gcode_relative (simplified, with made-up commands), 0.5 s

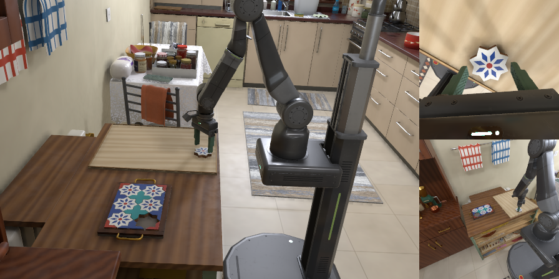R 397 -46 47, 0 0 -100, 64 -77 0, 75. Base. Camera 425 1395 787, -3 -90 -44, -100 1 5

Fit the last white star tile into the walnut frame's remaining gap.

G91 G1 X0.1 Y-0.8 Z-12.7
